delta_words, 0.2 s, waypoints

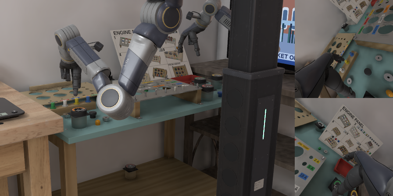R 189 309 1846, 0 100 0, -62 0 79, 96, tips 15 -11 123, 23 103 125, 6 105 125, -10 40 66, -22 39 60. L -259 388 1476, 0 100 0, 12 0 -99, 96, tips 15 11 123, 23 -103 125, 6 -105 125, -10 -40 66, -21 -39 60. Base. Camera 500, 0 27 96, 100 -1 0

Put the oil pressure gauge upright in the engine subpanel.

R right 12 down 14 near 19 ccw 5 close 20t500512501i501486500m500488500r500500500l500500500 L right 7 down 4 near 31 tipaway 0 close 20t500488501i500514500m500512500r500500500l500500500 B500500500
